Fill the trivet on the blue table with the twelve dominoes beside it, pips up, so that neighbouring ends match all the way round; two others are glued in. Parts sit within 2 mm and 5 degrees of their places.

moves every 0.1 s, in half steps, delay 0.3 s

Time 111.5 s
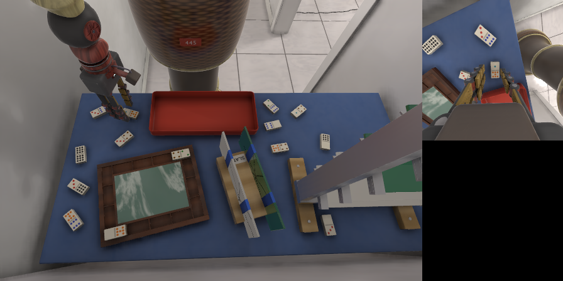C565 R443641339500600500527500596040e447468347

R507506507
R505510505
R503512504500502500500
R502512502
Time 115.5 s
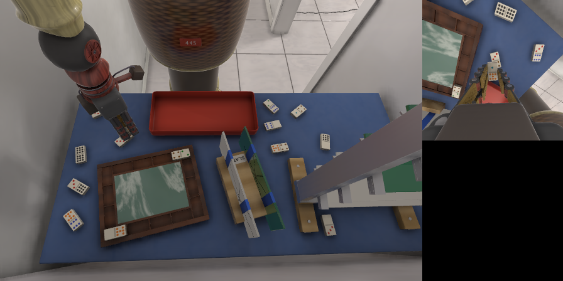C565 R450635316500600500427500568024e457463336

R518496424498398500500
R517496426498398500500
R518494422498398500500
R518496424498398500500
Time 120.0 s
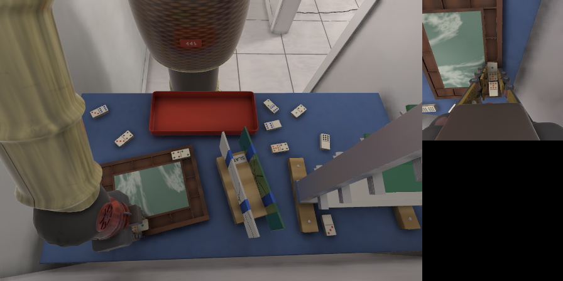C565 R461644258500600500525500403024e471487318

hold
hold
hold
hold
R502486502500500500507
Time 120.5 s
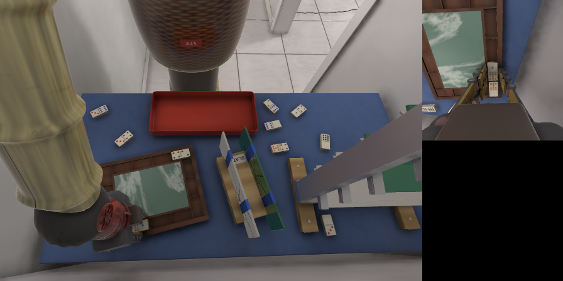C565 R461644258500600500525500403032e471488318

R502476502
R500458502
R500446504
R500432502
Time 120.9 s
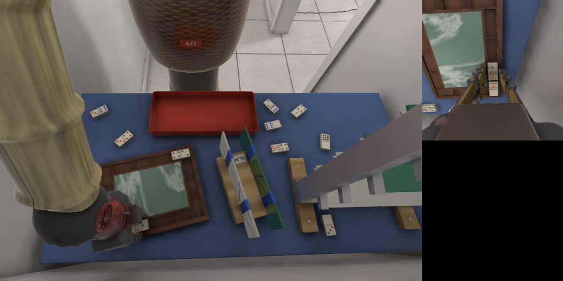C565 R461642258500600500525500403032e471486318

R504426502
R509422507500498500500
R517422512
R535428528500496500500
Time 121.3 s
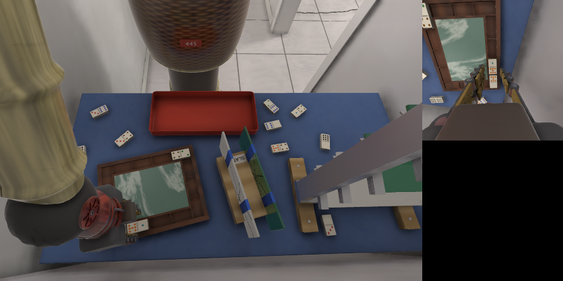C565 R461630258500600500525500403039e472476322

R555436543500494500500
R577450562502492500500
R594464572502490500500
R601482577502488500500
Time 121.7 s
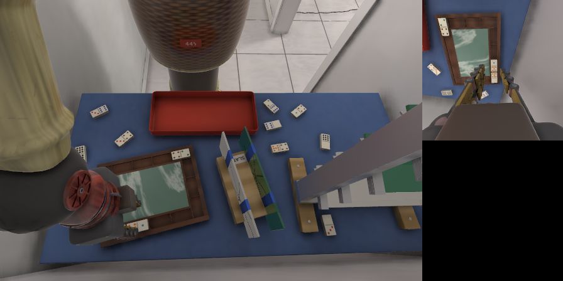C565 R468616263500600499527499404039e477463329

R603492579500488498500
R603498579500488498500
R603498581502490498500
R603498579502488498500
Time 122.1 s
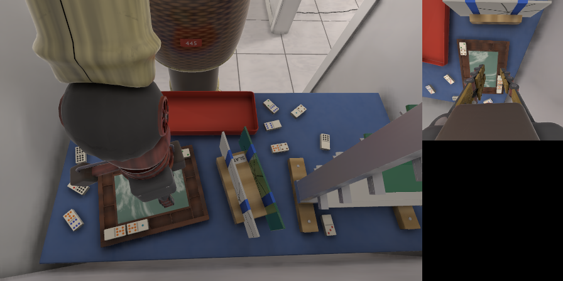C565 R488612278499600499535499406039e488453335

R603498579500488498500
R603498581500488498500
R603498581502488498500
R603498579502488498500
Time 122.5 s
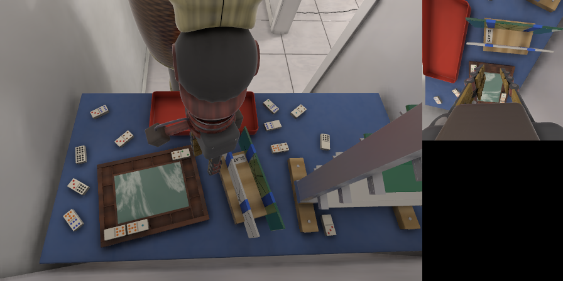C565 R509612294500600499542499409039e502448342

R603500579500488498500
R603504579500488498500
R601510581502490498500
R601522579502490498500
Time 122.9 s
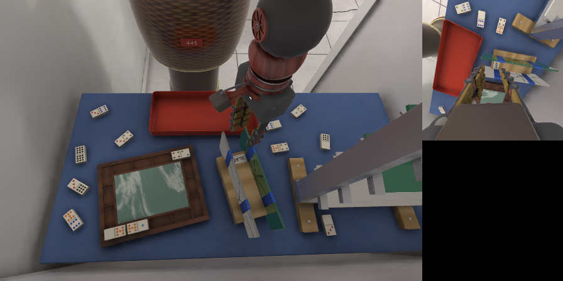C565 R530612310499600499549499413039e516446349

R603538579500488498500
R603552579500488498500
R601560577500488498500
R596562572500490498500
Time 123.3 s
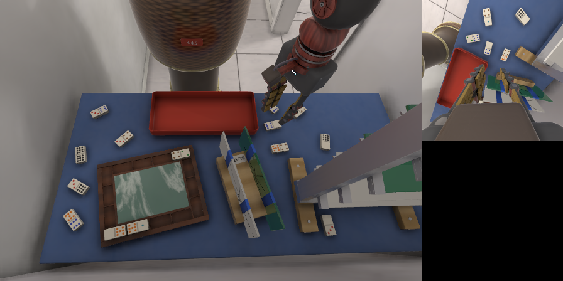C565 R551616326499600499556500417039e532448355

R584562567502490498500
R564558550
R544552534500496496500
R522542517
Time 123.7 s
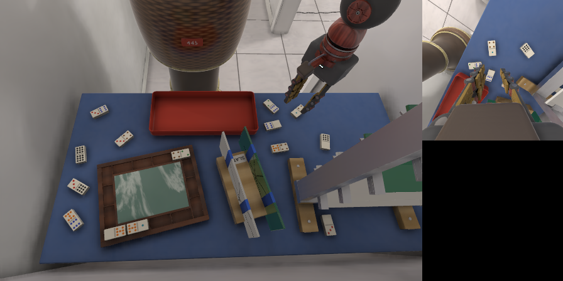C565 R571629340499600499562500422039e551459361

R507532507500498498500
R500522502
R500514502
R500508502
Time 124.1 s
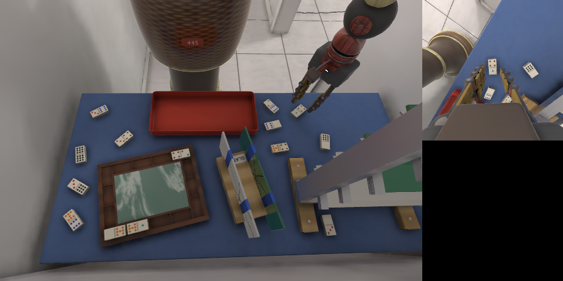C565 R577639345500600500564500423039e558467361

hold
hold
hold
R498498502
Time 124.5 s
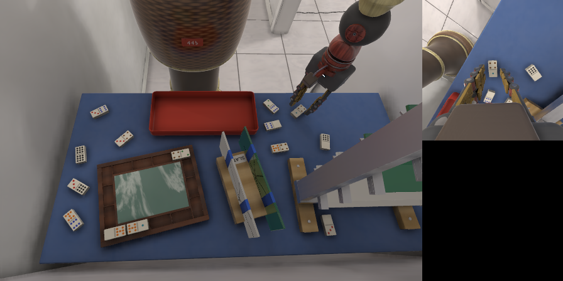C565 R577641345500600500564500423039e559469360

hold
R496498501
hold
hold
hold
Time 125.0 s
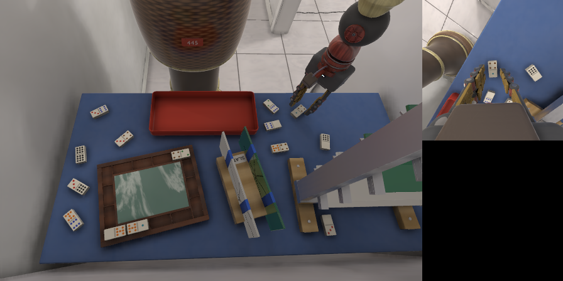C565 R577641345500600500564500423039e559470360

R498502502
R498508502
R496512501
R498514500
R498514502
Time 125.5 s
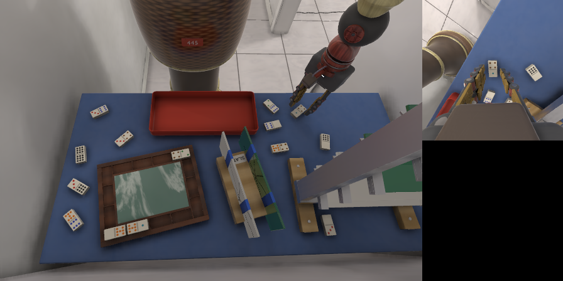C565 R577642345500600500564500423039e560471360

R498510502500500500478
R498504502
R498502502
hold
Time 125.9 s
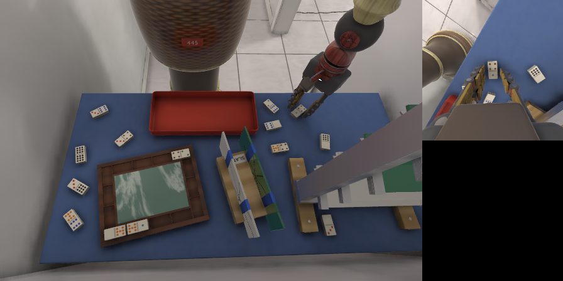C565 R576646345500600500564500423039e561474359

hold
hold
hold
hold
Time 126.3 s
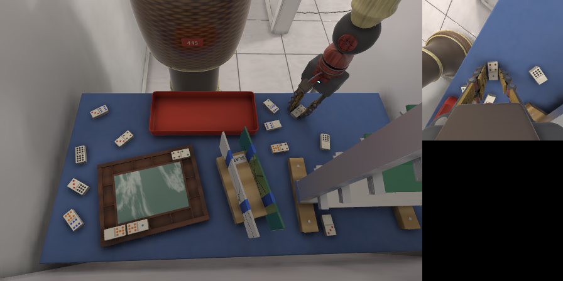C565 R576646345500600500564500423025e561474358

hold
R500494502498500500490
Re511500489
hold
hold
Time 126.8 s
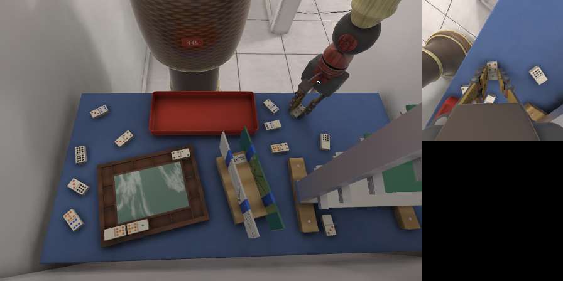C565 R576646345500600500564500423024e561474359

hold
hold
hold
R498488502
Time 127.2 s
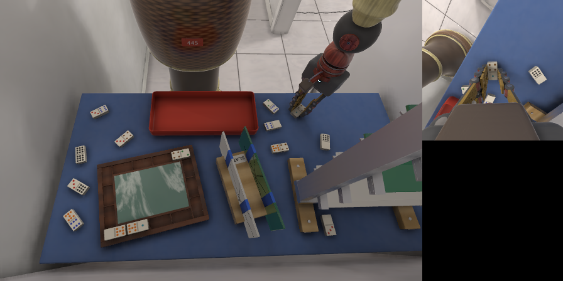C565 R577646345500600499564500423024e562474358

R498476502
R498458502
R498444502
R498430502
R496424501502500500500
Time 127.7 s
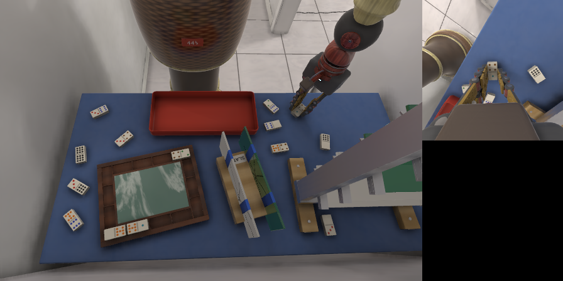C565 R577644345500600499564500423024e560470359

R494418497
R487416490
R468420478500504500500
R448428461500506500500
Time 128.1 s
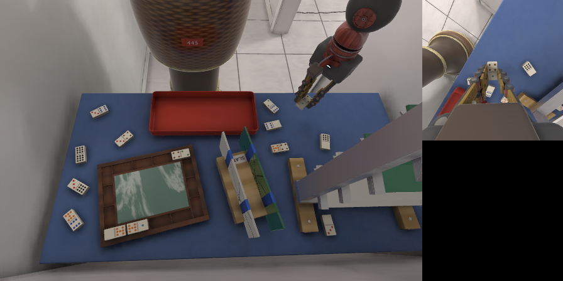C565 R576628345500600499564499423024e554457364

R427442443500510500500
R410454430500512502500
R401472421500512502500
R397486419500512502500
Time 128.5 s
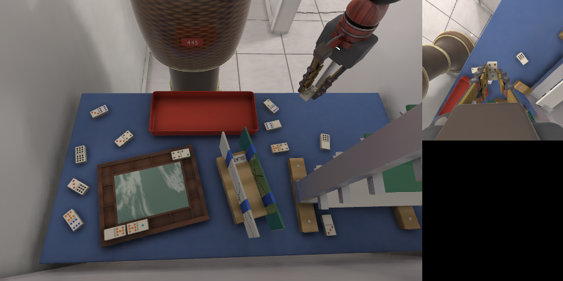C565 R569615339501600500562499421024e541446364

R395496419500514502500
R395498419498514502500
R395498419498514502500
R395498419498514502500
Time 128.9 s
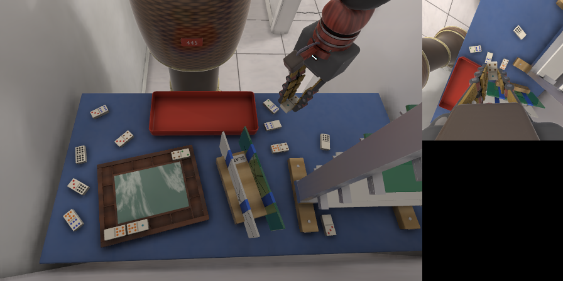C565 R549610323501600500555500416024e526444356

R395498417498512502500
R395498417500512502500
R395498417500514502500
R395498417498514502500
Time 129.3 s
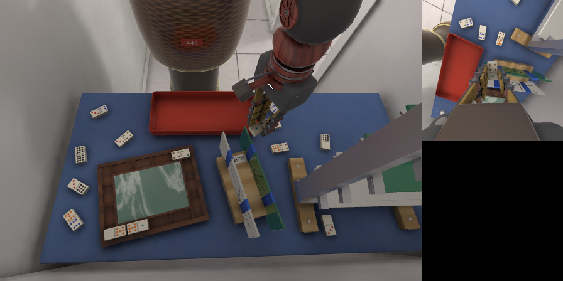C565 R529610306501600500546500411024e512445347

R395502417498514502500
R395508417498512502500
R395524417498514502500
R397538419498514502500
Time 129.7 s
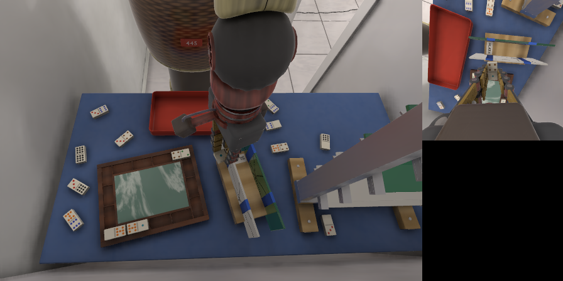C565 R508610289501600500538500407024e498450340

R405552424500512502500
R414560431498510502500
R434566447498508502500
R454566464498506502500
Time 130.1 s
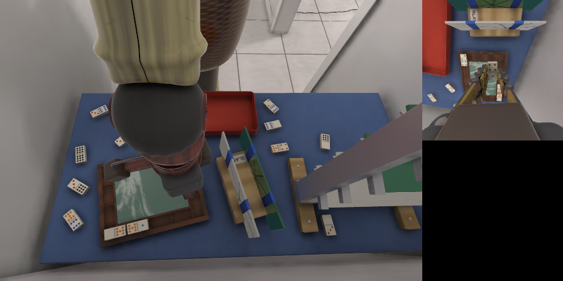C565 R487615272501600500529500404024e486461330

R476560481
R491552493498502502500
R498544500
R500536502
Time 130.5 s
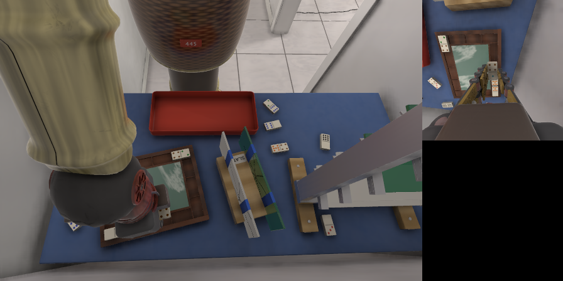C565 R475629262501600501524501403024e480474323

R500524502
R500516502
R500506502
R502502502
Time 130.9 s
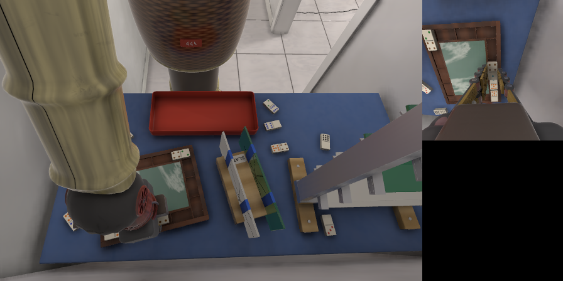C565 R474638262500600500523500403024e479481320

hold
hold
hold
hold
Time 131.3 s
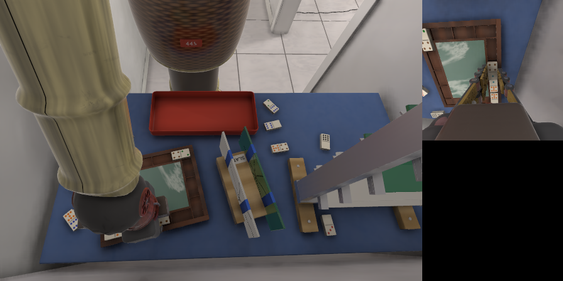C565 R474640262500600500524500403024e479482320

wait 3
R500500502
R500504502
R500508502500498500500
R500508502
R500508502
R500506502
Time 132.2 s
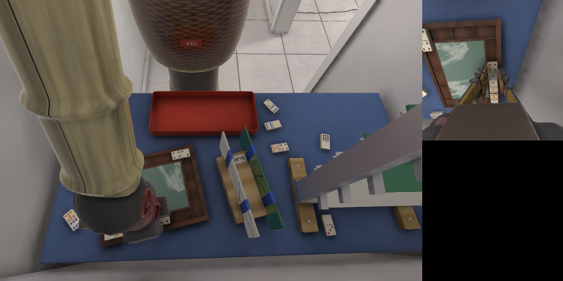C565 R474641262500600500524500403024e479483319

R500506502
R500504502
hold
R500498502
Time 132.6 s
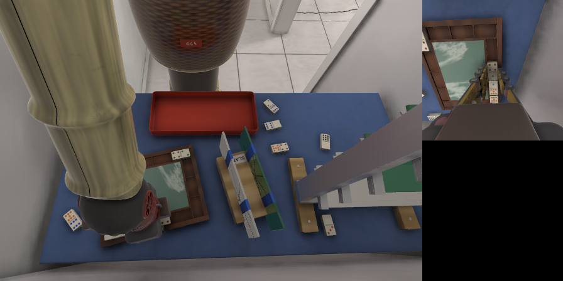C565 R474643261500600500524500403024e479485319

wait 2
R500498502498500500510
R500498502498500500508
R500498502500500500500
hold
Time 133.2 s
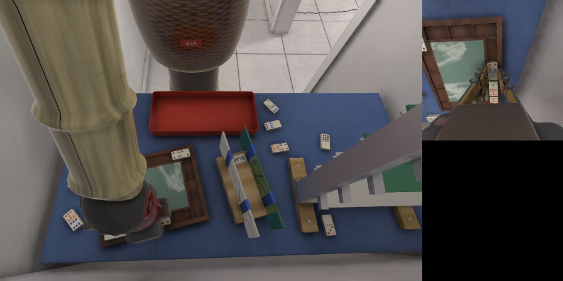C565 R474644261500600500524500403024e479485319

hold
hold
hold
hold
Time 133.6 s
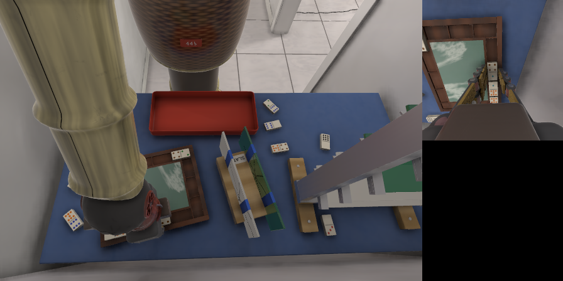C565 R474644261500600500524500403032e479486318

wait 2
R500488502500500500507
R500476502
R500456502
R500442504
R500428502
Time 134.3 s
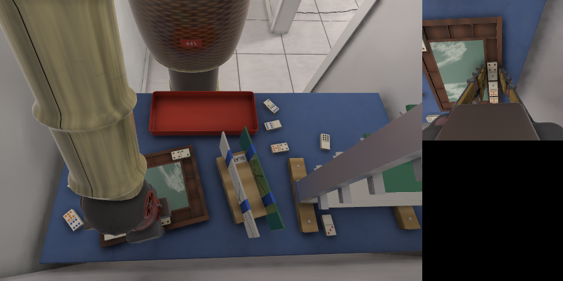C565 R474643261500600500524500403032e479484319

R501420504
R504412502
R507412507
R522412515
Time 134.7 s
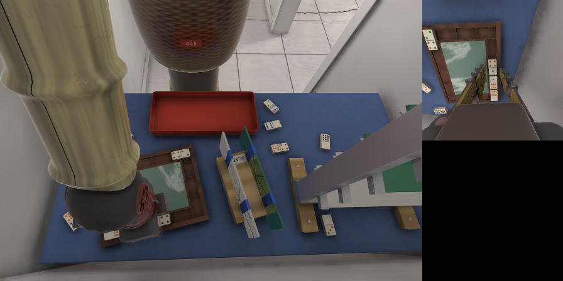C565 R474631262500600500524500403039e480474323

R541416529
R567424545500502500500
R587436559
R604454569502502500500
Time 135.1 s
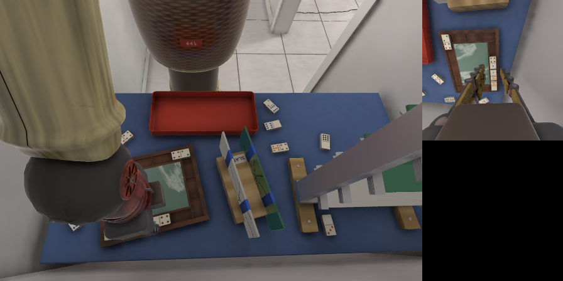C565 R479612264500600499524499403039e483460331

R610470572502502500500
R612490572502504498500
R612508572
R610528572
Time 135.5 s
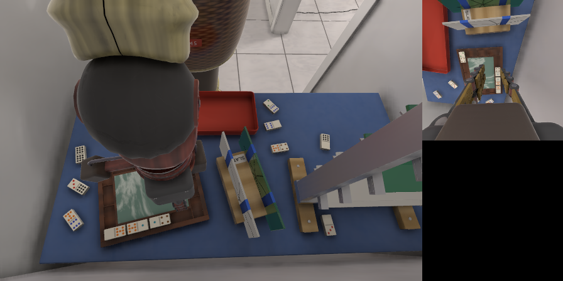C565 R495602275499600499523499403039e495448341

R610544574500502498500
R610560574
R612570574500502498500
R608576574502502498500
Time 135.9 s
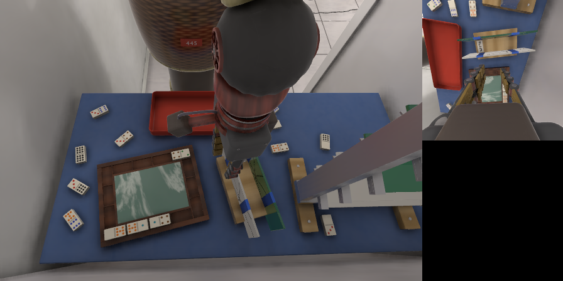C565 R518605290499600499521500402039e508447345

R604576569500504498500
R587574559
R569570549
R545560530
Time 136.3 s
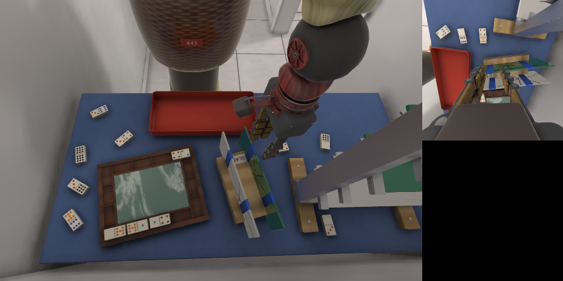C565 R541620304499600500519500402039e525456345

R524552517
R507544507
R500534502
R498522502
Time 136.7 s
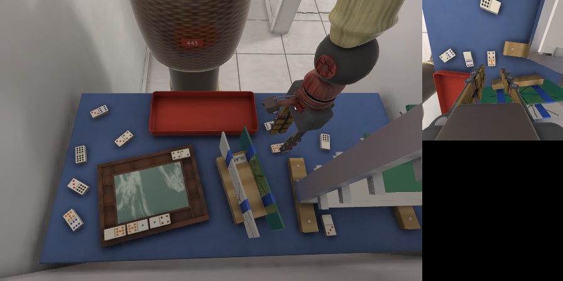C565 R554633312499600499518500402039e536466343

R500512502
R500506502
hold
Re511504475
